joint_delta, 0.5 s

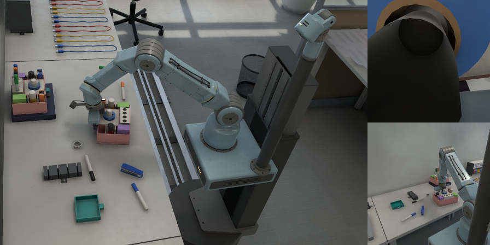R joints 12 53 -15 93 4 49 143, 562 -203 26, -10 2 -100, 20 98 0, 25. Torso joints 476. Base. Camera 774 1123 1313, -32 -67 -67, -94 28 16

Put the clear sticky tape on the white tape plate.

R480471502462460562458546 B500500500
